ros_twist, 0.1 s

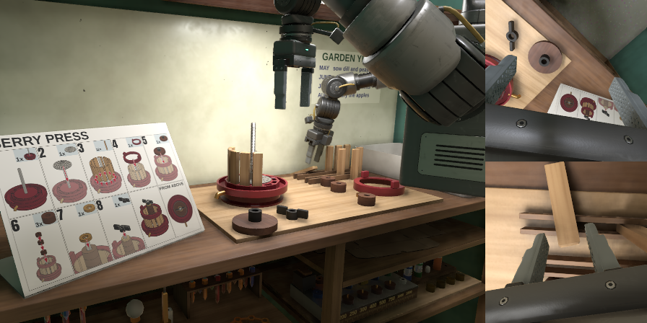R 561 -485 885, 25 -6 -97, -24 -97 0, 44. L 363 134 1132, 0 0 -100, 0 100 0, 110. Base. Camera 14 876 1169, 53 -83 -20, -84 -54 2

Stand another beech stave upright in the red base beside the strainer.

right_twist: {linear: {x: 0.000, y: 0.007, z: -0.072}, angular: {x: 0.07, y: 0.01, z: -0.04}}
right_gripper: {position: 0.044}
left_twist: {linear: {x: 0.000, y: 0.000, z: 0.000}, angular: {x: 0.00, y: 0.00, z: 0.00}}
left_gripper: {position: 0.110}
cmd_vel: {linear: {x: 0.000, y: 0.000}, angular: {z: 0.00}}
